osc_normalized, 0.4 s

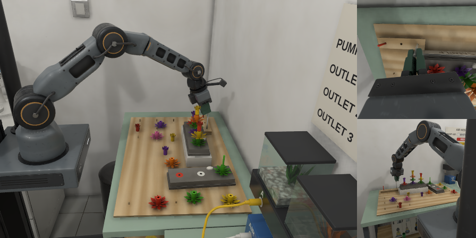R 659 191 116, 35 4 -93, 13 -99 1, 5. Base. Camera 386 -848 613, 14 88 -45, 99 -14 3

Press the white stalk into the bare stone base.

[0.128, -0.327, 0.307, 0.005, -0.007, -0.166, 1.00, 0.000, 0.000, 0.000]
